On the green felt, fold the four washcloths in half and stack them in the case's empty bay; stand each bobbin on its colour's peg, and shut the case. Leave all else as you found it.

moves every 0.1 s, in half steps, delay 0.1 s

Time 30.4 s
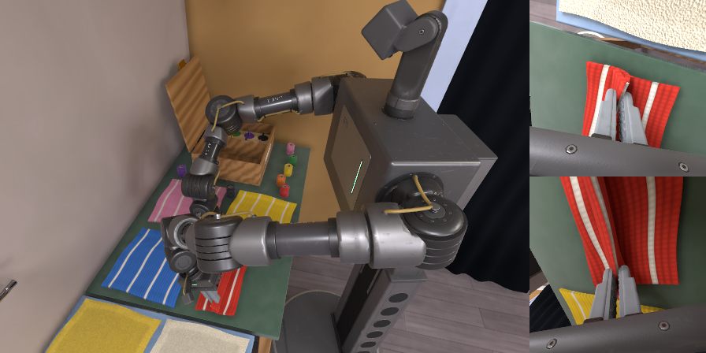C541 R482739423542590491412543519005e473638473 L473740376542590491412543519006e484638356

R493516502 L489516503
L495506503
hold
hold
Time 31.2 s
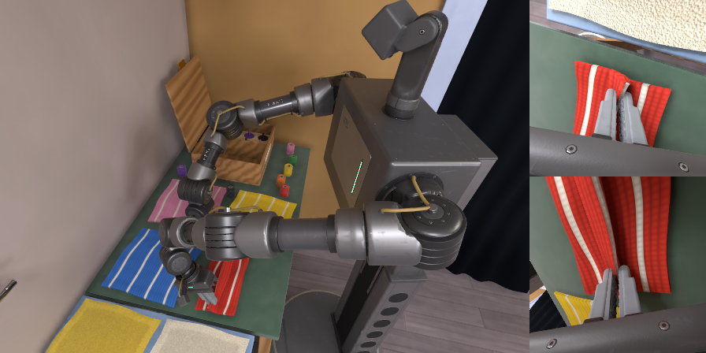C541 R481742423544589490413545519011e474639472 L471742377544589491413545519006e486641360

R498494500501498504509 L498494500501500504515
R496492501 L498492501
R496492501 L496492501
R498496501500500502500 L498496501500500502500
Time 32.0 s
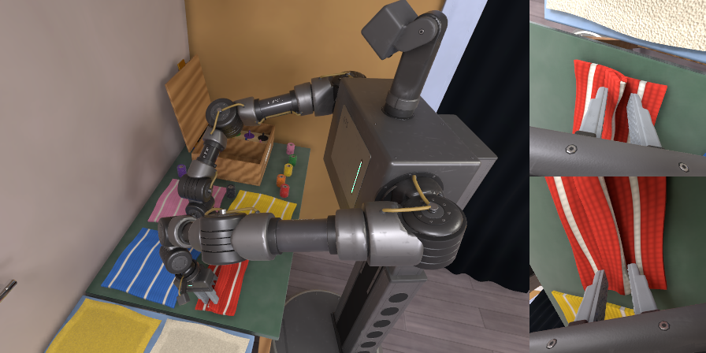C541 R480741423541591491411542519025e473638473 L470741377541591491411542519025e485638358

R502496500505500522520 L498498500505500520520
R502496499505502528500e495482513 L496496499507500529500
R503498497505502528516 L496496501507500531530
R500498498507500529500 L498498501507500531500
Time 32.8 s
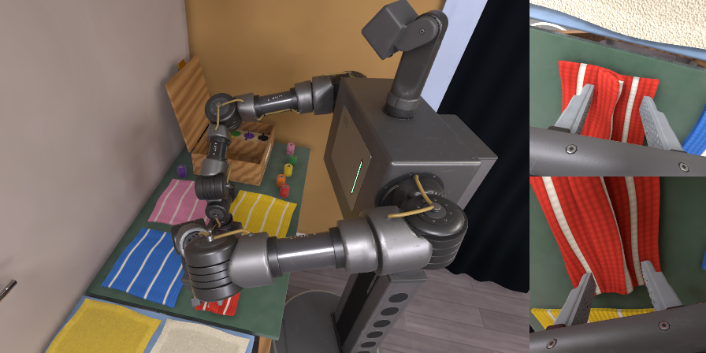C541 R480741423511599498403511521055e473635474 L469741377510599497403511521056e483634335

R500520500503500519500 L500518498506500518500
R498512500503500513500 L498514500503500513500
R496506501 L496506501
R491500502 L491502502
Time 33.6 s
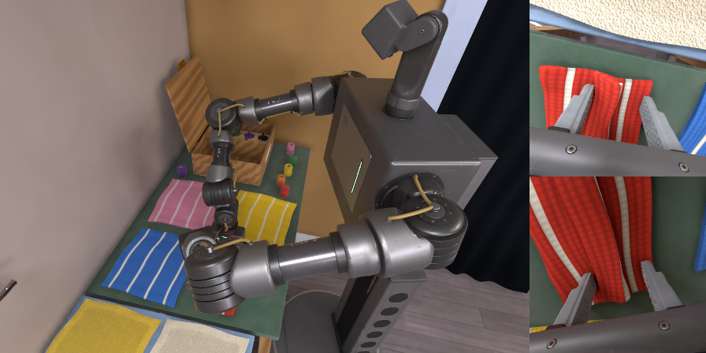C541 R477745424500600500402500521055e473637472 L467744377500600500402500521056e483635334

R469500507 L469500509
R465500508 L465502510
R463500507 L463502507
R474500506 L476502506
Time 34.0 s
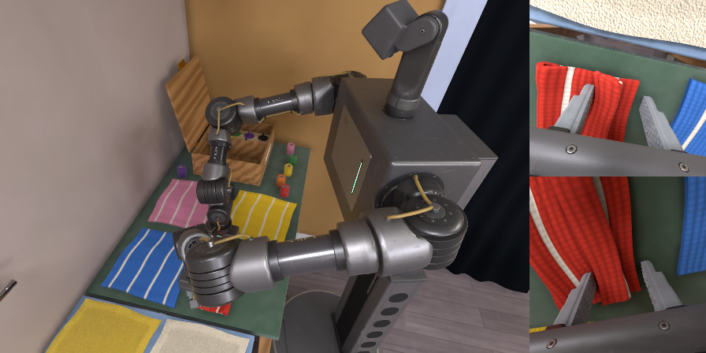C541 R471745425500600500402500521055e473636473 L461745379500600500402500521056e483636338

L489500503
L498500500
hold
hold
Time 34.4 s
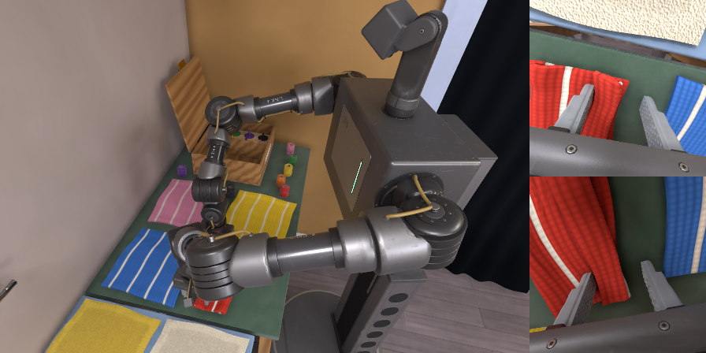C541 R469744426500600500402500521055e473636473 L458745379500600500402500521056e483636339

R500484500e496482501 L502484507
R502468500e493472504 L505468512
R504460499e492468506 L509460515
R508466500500500500495e494476507 L512466509500500500495
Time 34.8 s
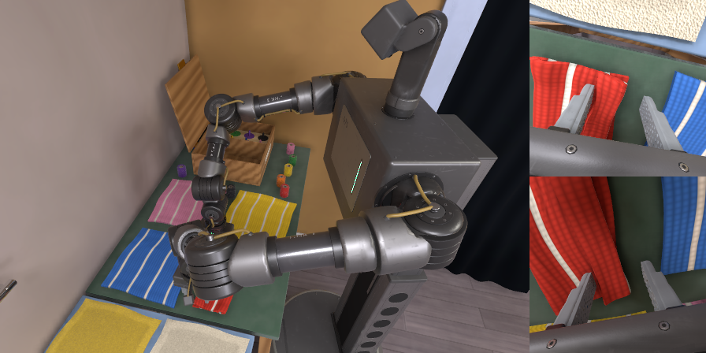C541 R469741426500600500402500521055e472632473 L459741381500600500402500521056e482633338

R511474499 L516474504
R516480496500500500490 L519480497500500500490
R524484494 L528484495
R535486490500500500495 L535486492500500500495
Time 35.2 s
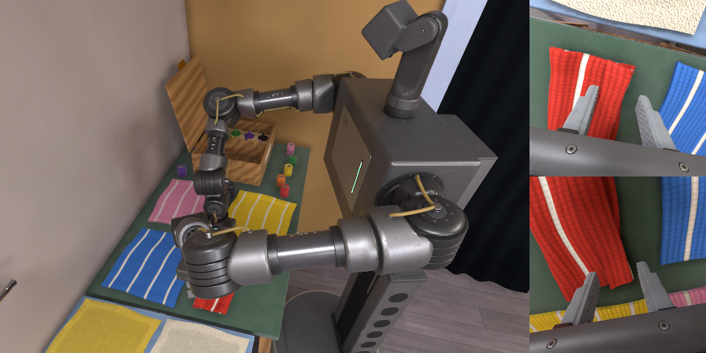C541 R471736425500600500402500521045e471629474 L462736381499600500402499521046e481629335

R546488489 L546488491
R554490489500500500496 L552488488500500500496
R563492489 L561492486
R563494487 L561496486
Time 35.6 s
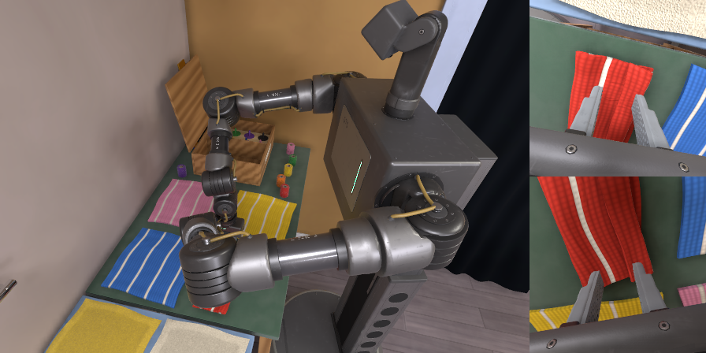C541 R479734424500600500402500521036e471630473 L469734380499600500402499521037e482628332

R544498490 L544498490
hold
R502500499
hold
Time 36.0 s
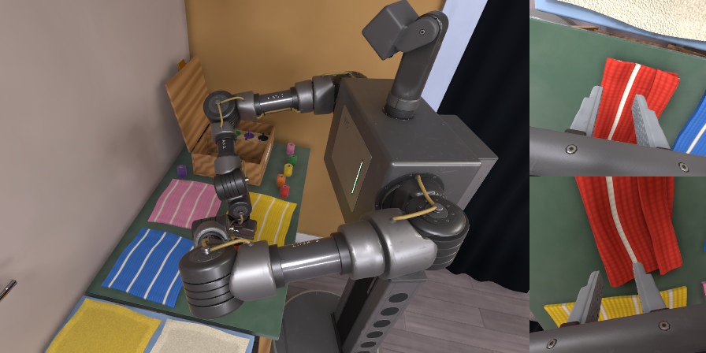C541 R487733422500600500402500521036e472631471 L478733378499600500402499521037e482629328

hold
hold
R504512499500500500497e502504492 L504514499500500500497
R507526498 L507526498500500500496
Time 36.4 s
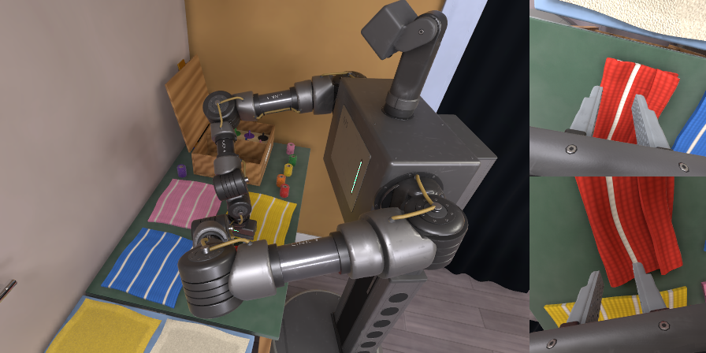C541 R487733422500600500402500521036e472631471 L478733378499600500402499521037e482629328

R509534498 L509534498
R507532498 L507530498500500500497
R507528498 L507528498
R505526497 L504526499
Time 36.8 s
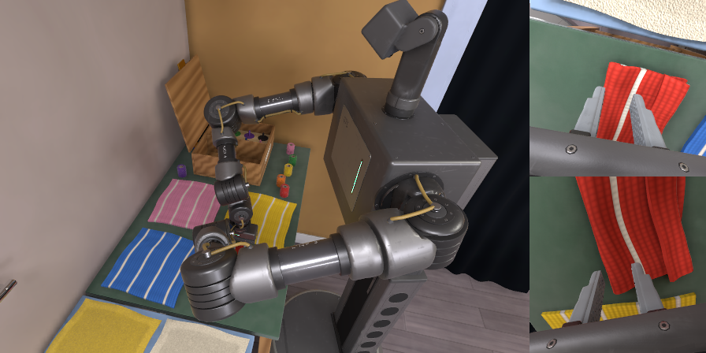C541 R489739421500600500402500521033e473636469 L479739377500600500402500521031e483634328

R502524499 L502524500
R500520500500500500497 L500522500
R500518502 L500518498
R502516500 L500514500
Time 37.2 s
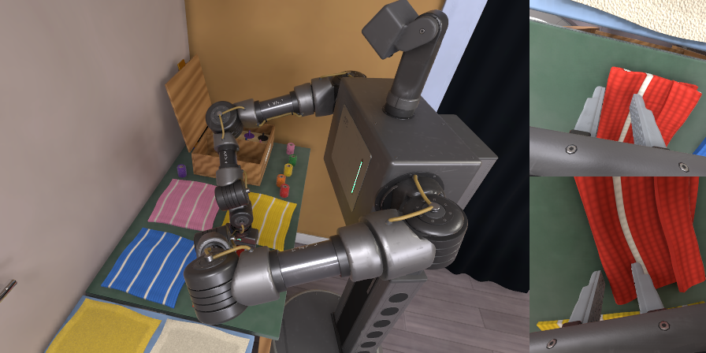C541 R489744421500600500402500521030e474639469 L479744377500600500402500521031e484637329

L500510500
R500504500 L500504500
hold
hold
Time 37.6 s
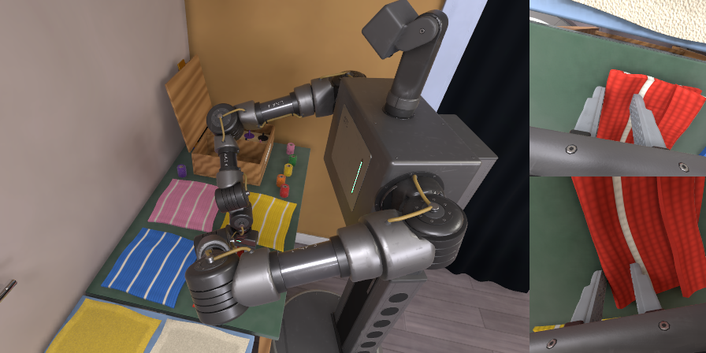C541 R489745421500600500402500521030e474640469 L479745377499600500402499521031e484638329

hold
hold
R500500500500500500494 L500502500500500500493
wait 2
L502500500500500498490
hold
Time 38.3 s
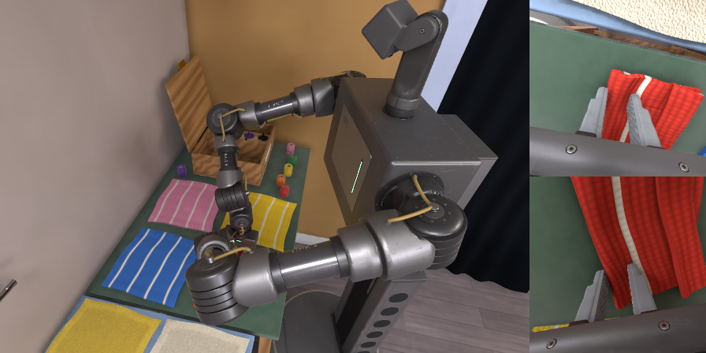C541 R489745421500600500402500521024e474640469 L479745377499600500402499521018e484638329

L500500500500500500509
L500502500
hold
hold
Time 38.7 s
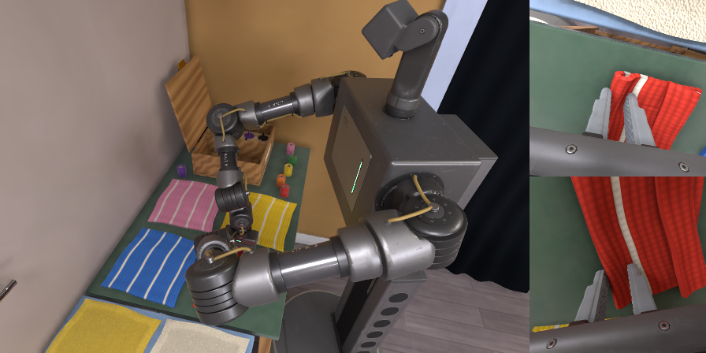C541 R489745421500600500402500521024e474640469 L480745377499600500402499521026e484638329

hold
R502502500500500500495 L498502500500500500495
hold
hold
hold
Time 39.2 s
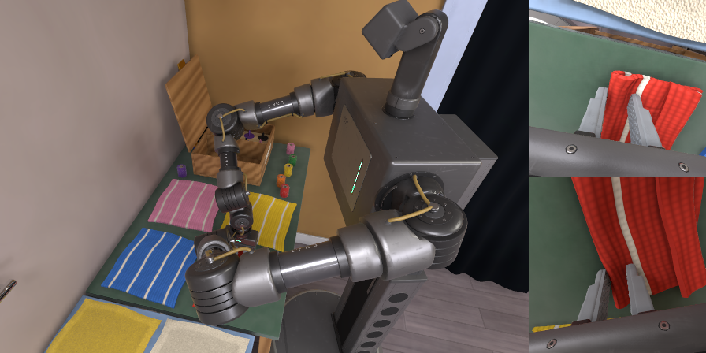C541 R489745421499600500402499521020e474640469 L479745377499600500402499521021e484638329

hold
hold
R500500500500500500495 L502500499500500500494
hold
hold
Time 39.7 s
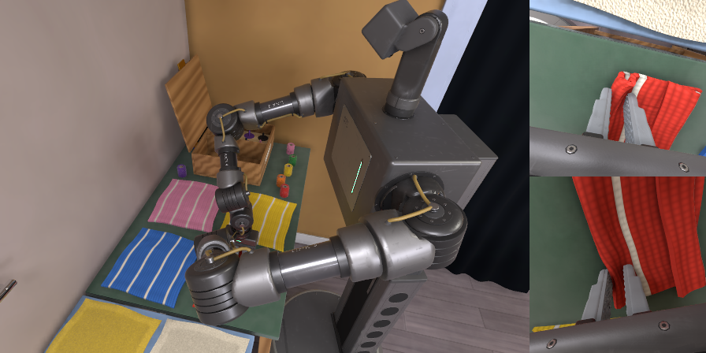C541 R489745421499600500402499521015e474640469 L480745377499600500402499521016e484638329

hold
R500502500500500498492 L500502500500500498492
R500502500500500498492 L500502500500500498492
L496502499500500500500
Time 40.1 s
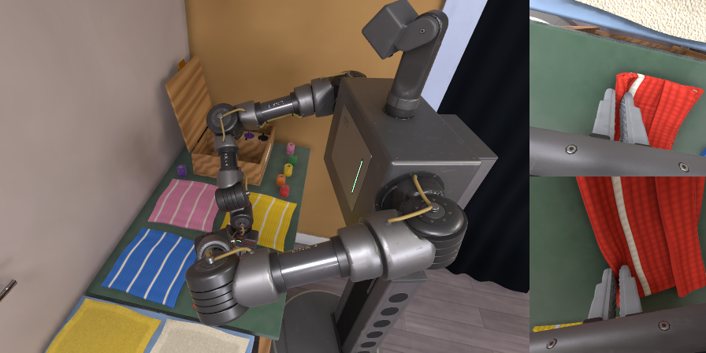C541 R489745421500600500402500521006e474640469 L480745377500600500402500521008e484638329

hold
hold
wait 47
R498492500 L496492499
R498480500 L496482499
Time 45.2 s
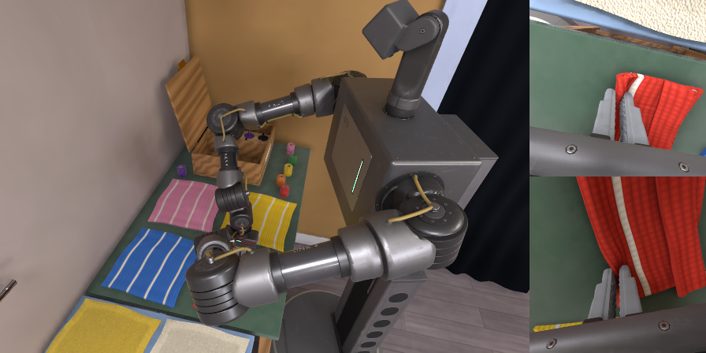C541 R489745421500600500402500521006e474640469 L480745377500600500402500521007e484637329

R496470501 L496472501
R498468501 L498468501
R498464501e491470502 L496462501
R496462501e491468502 L496460501
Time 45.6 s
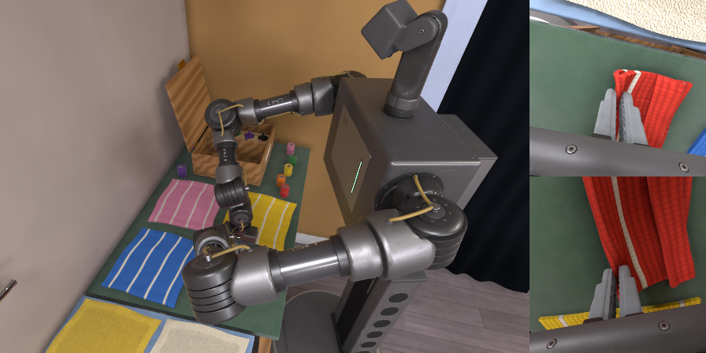C541 R489739421500600500402500521006e473635469 L479739377500600500402500521006e483633328

R494456500e491464504 L493458502
R493454502e491460504 L493454502
R491448502 L491450502
R489446503 L489446503
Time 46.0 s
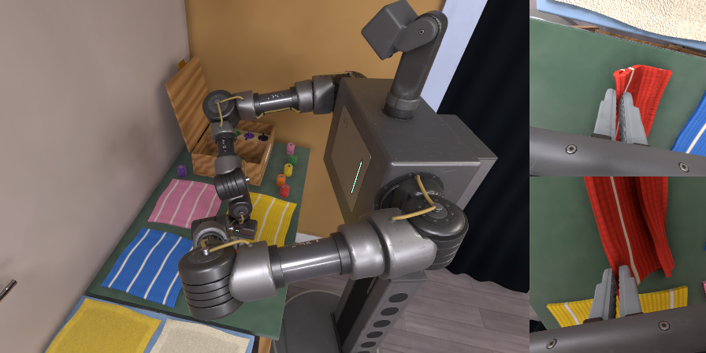C541 R487730422500600500402500521006e471628470 L478730378500600500402500521006e482627327

R487442503 L487442503
R484442504 L487440503
R483442504 L485442502
R483444502 L483444504
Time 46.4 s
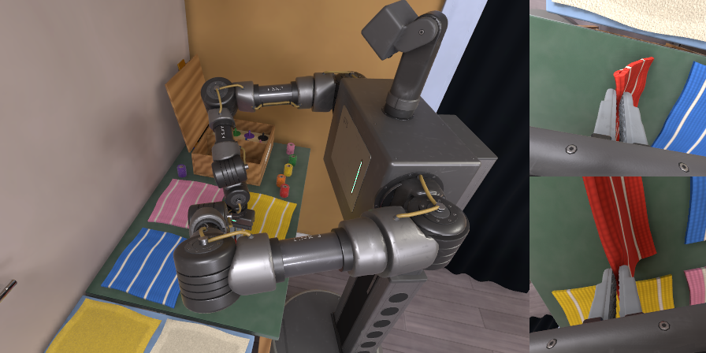C541 R484719422500600500402500521006e470619472 L475719378500600500402499521006e481618326

R485446502 L483446502498502500500
R485448501500502500500 L479446501500504500500
R484448498500506500500 L475448500500506500500
R485448492500510500500 L472448497500508500500
